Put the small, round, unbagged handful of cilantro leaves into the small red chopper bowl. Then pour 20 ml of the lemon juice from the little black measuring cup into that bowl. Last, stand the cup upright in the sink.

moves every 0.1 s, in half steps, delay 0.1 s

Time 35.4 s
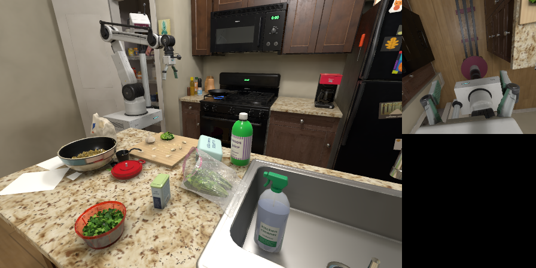C522 R444534598500600500453500412126e327456648

hold
B502500500
B506500500
B511500500
B518500500
B524500500
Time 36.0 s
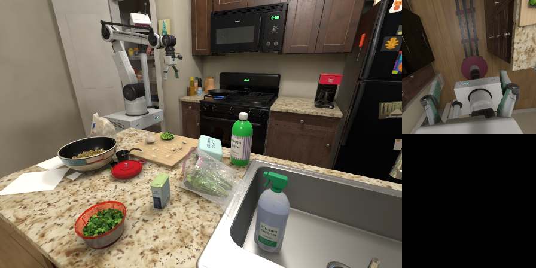C522 R448534596500600500453500412126e331456646

B529500500
B534500500
B540500500
B545500500
B549500500
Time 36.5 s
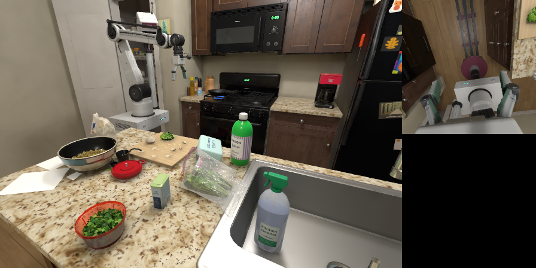C522 R465534587500600500453500412126e349456636

B553500500
B557499500
B561499500
B564500500
B566500501
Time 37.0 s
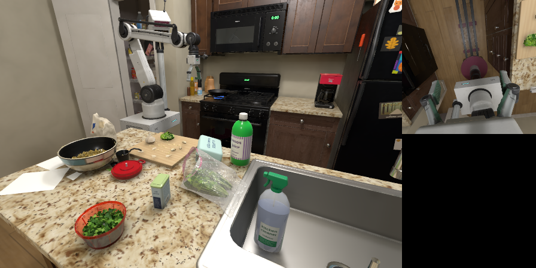C522 R493534572500600500453500412126e377456621

B568500501
B571500500
B572500500
B573500500
B573499500
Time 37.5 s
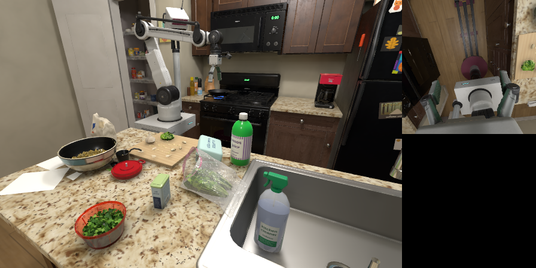C522 R528534554500600500453500412126e411456603

B573499500
B573500500
B572500500
B570500500
B568500500
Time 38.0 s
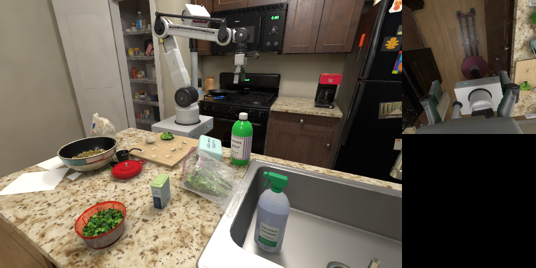C522 R563534535500600500453500412126e446456585

B566499500
B563499500
B560500500
B556500501
B552500501
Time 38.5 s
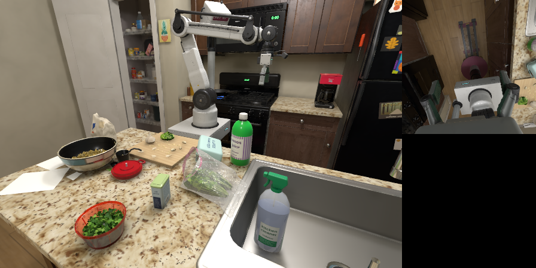C522 R593534519500600500453500411126e476456568

B548500500
B544500500
B539500500
B533499500
B527499500
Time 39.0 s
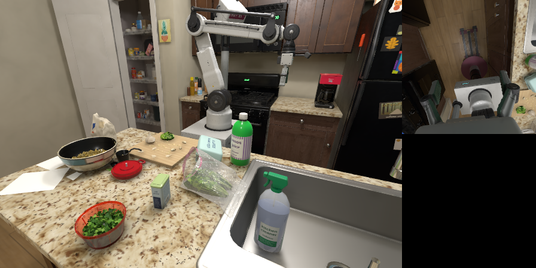C522 R613534508500600500454500411126e496456558

B522500500
B517501500
B511500500
hold
hold
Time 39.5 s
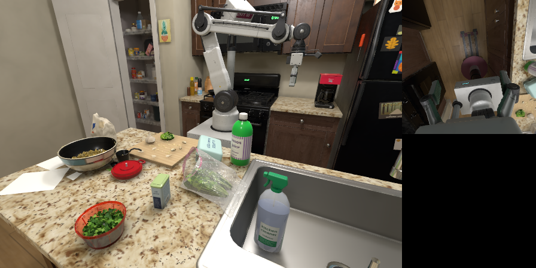C522 R620534504500600500454500411126e503456554

hold
hold
hold
hold
hold
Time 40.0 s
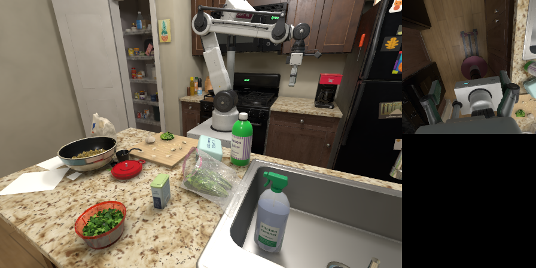C522 R620534505500600500454500411126e503456554

R496500483500504500500
R493500463500508500500
R484500430502516500500
R479502402502522500500
R473502379502526500500
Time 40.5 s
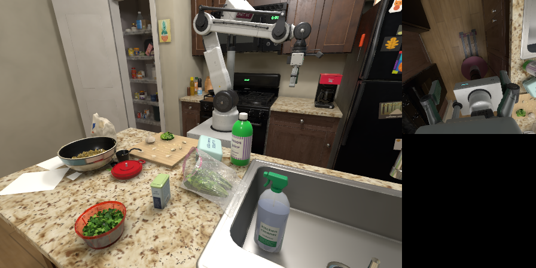C522 R618534496500600501448501415126e507455556

R470502363500530502500
R467502354500532502500
R466502350500534502500
R466502348500534502500
R464502348500534502500
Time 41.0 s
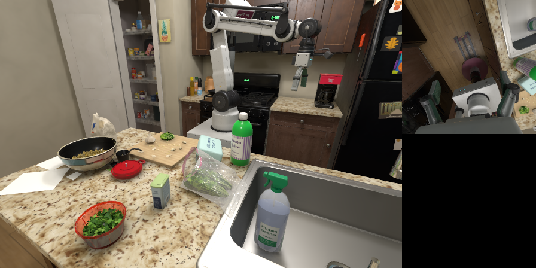C522 R612534468500600503431503428126e522451554

R460502349500534502500
R454502353500534500500
R441502358500536500500
R427502366500538502494
R409504379500538502500
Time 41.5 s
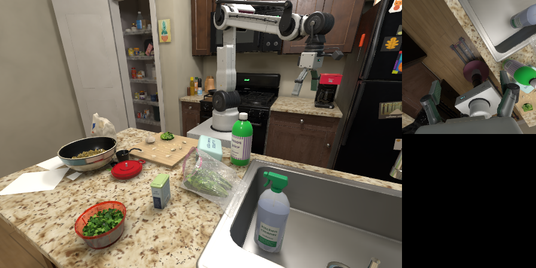C522 R603535439501600505415504447124e535449543

R394504391500540502489
R378504409500540502500
R367504424500538502493
R359504441500538502500
R354504452500536502494
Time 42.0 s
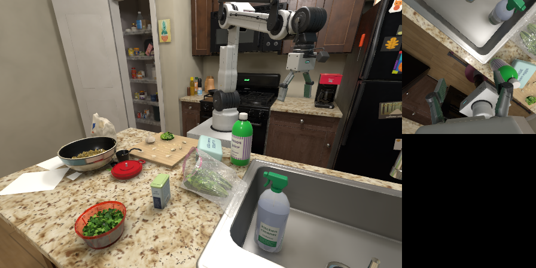C522 R580536421502600506404504471107e538449536

R350504462500536502500
R348506468500534502493
R348508477502534501500
R345510483503536503495
R346514494503536503500
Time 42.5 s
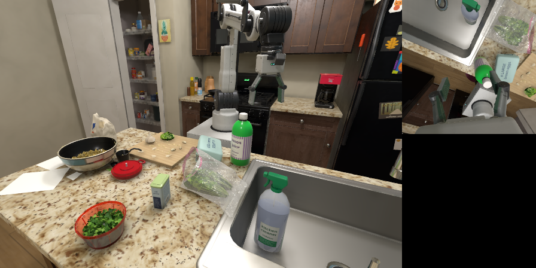C522 R550537414504600506400505494090e538449535

R346520504503536503500
R350524517502534501500
R352528527502534501500
R355532539503534503500
R358536548503534503500
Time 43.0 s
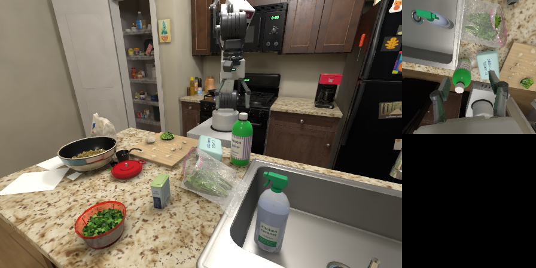C522 R521542417506600507402504518090e536449535

R362538558503534503500
R363540563503532503500
R366540567503532503500
R367542569502532501500
R370542572502532501500
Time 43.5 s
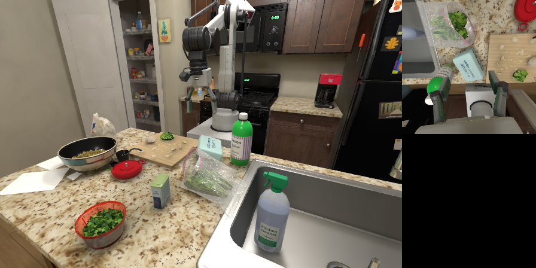C522 R494549429507600507408503540090e536449536

R374544579502530501500
R382546588503530503500
R391548598503530503500
R403548607505530503500
R414550617504530501500
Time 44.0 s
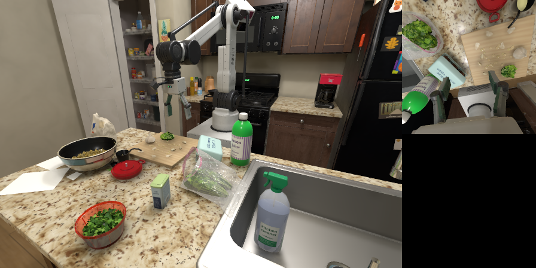C522 R470558446508599507419503558090e534449535

R429550625504528501500
R439550633502526501500
R450550636503526503500
R455550639503524503500
R458556636504524501500
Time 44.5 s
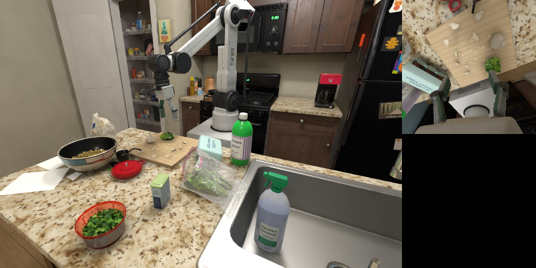C522 R458568471509599506431502572090e536449539

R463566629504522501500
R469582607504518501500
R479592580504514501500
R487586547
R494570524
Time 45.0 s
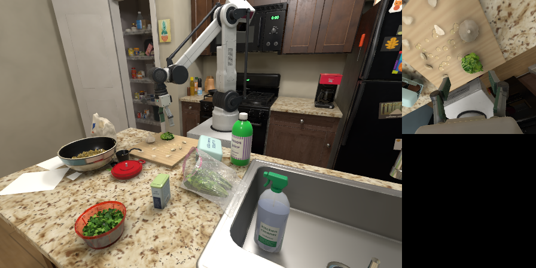C522 R451584491510599507440501580090e530450536

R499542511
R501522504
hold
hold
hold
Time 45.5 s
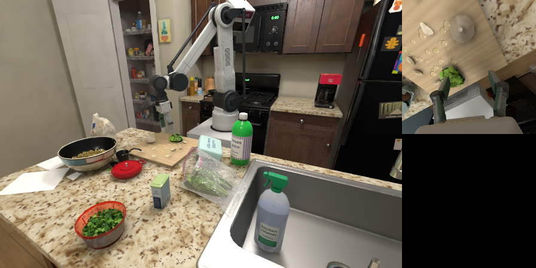C522 R451589492510599507440500580090e526450533

hold
R505500497500496500500
R511500493500490500496
R518502489500480500500
R525504483502474500494
R534504479501466498500
R539504474501460498500
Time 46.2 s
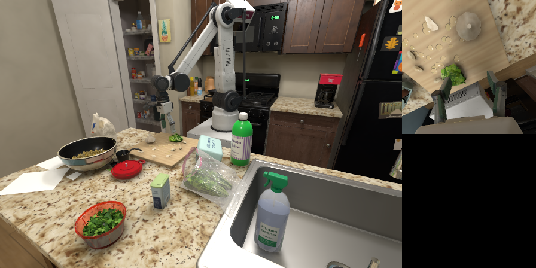C522 R454590490509599509432500573081e527450533

R539504476501460498500
R535506477501462498495
R529516482501470498500
R521528486501480498500
R512538491500488500500
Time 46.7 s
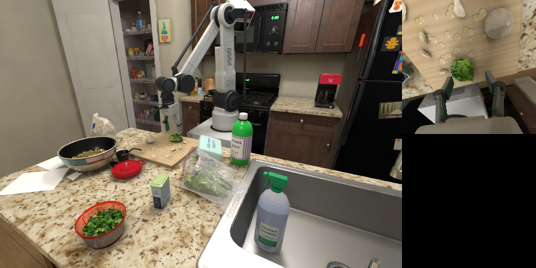C522 R461591486508599512416500554076e527450532

R505544495500494500500
R502542500
R500538500
R500526500
hold
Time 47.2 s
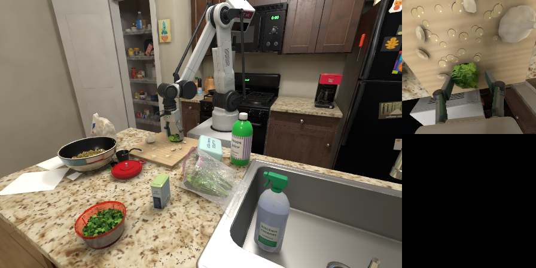C522 R462599485507599513414500551077e521451527

R500508500500500500497
R500504500500500500479
hold
hold
hold
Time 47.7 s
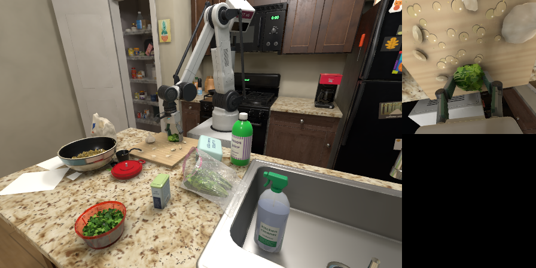C522 R462601485508599513414500551058e520451526

hold
hold
R498484500
R498464500
R499432496500502500500
R499406488500504500500
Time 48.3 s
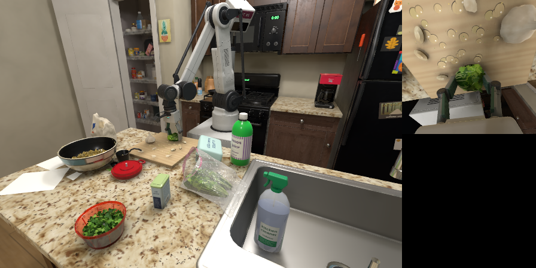C522 R462597485508599513414500551056e524450529

R496392466500510500500
R489390441500516500500
R483410407500524500500
R478436382500532500500
R476464364500538500500
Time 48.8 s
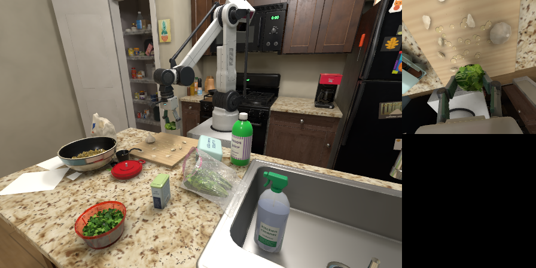C522 R460578475509599512419500559056e532449535

R474484356500540500500
R473494352500540500500
R472498350498540500500
R472500348498540500500
R472500350498540500500
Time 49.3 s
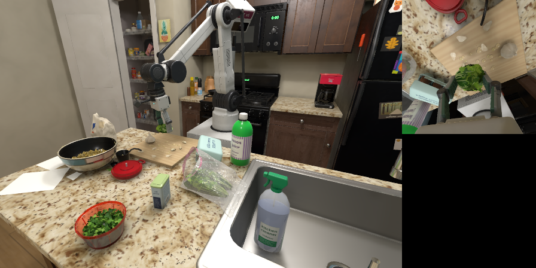C522 R455575446511599510438499578056e519453519

R472502350498542500500
R474502350498542499500
R472502350498542499500
R472502350498540500500
R472502350498540500500
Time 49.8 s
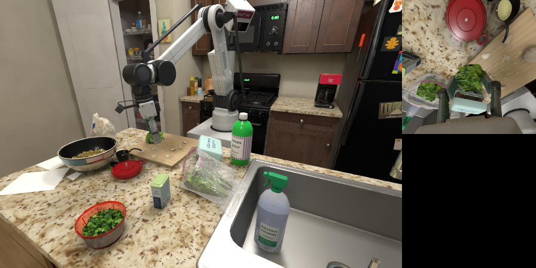C522 R450575417514599506462499592056e509460501

R472502350498540500500
R472502350498542500500
R472502348498542500500
R472502350498540500500
R470502351498540500500
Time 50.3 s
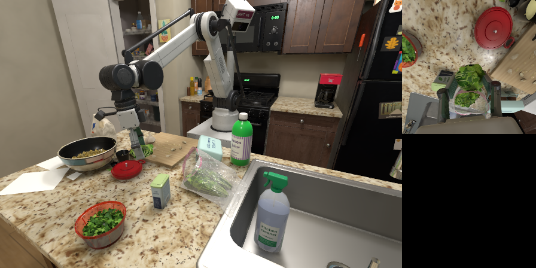C522 R445574388515599503489499599056e500472483

R472502350498540500500
R472502350498542500500
R472502350498542500500
R473506352498540500500
R474518366498536500500
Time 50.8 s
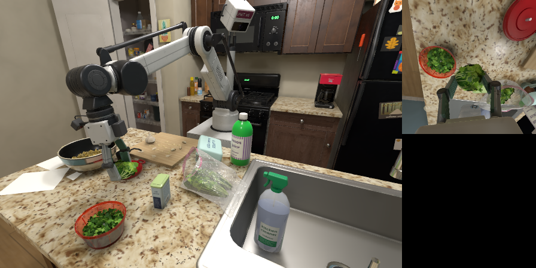C522 R440574358515599499516499599056e493491465

R477532386498532500500
R484542421498522500500
R492544452496514501500
R497534478
hold
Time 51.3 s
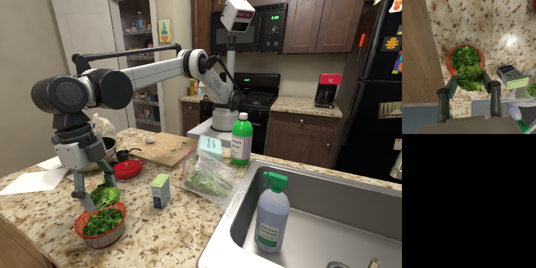C522 R437581340515599496533499594056e490507454

hold
hold
hold
R496512499
R494524500
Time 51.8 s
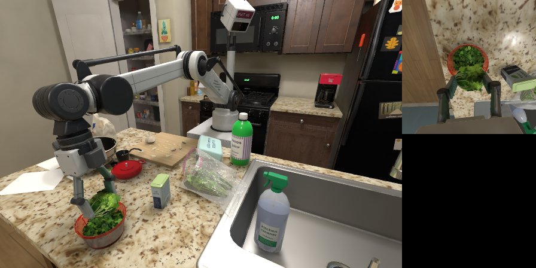C522 R436582339514599495534500594056e489507454

R494540500
R496550499
R498550499
R498546499
R500538500
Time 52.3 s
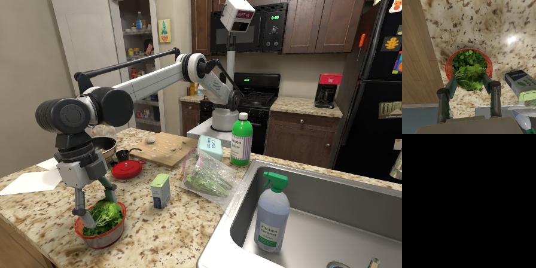C522 R435591339514599494534500594056e488510453

R500532500
hold
hold
R500504500
hold
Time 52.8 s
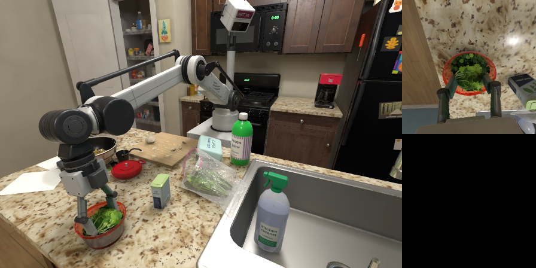C522 R435595339514599494534500594056e488512452

hold
hold
R500500500500500500507
hold
hold
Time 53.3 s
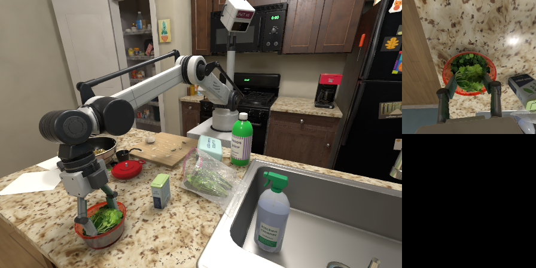C522 R435595339514599495534500594064e488512452

hold
hold
R500488500
R500470500
R500442500
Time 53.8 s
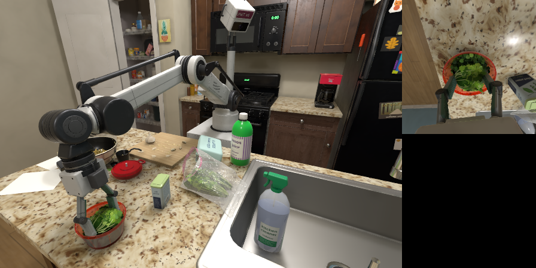C522 R435594339514599495534500594064e488511452

R500416502
R497404521501496504500
R492406550502490508500
R484430584501484512500
R481460614500478516503
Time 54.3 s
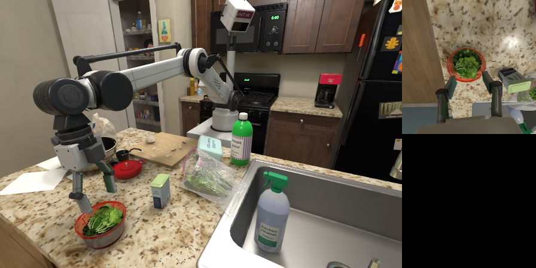C522 R434577345511599496530501595064e490500458

R478484632501474518500
R478494642501474520500
R477498644501472520500
R477500644501472520500
R477500644501472520500
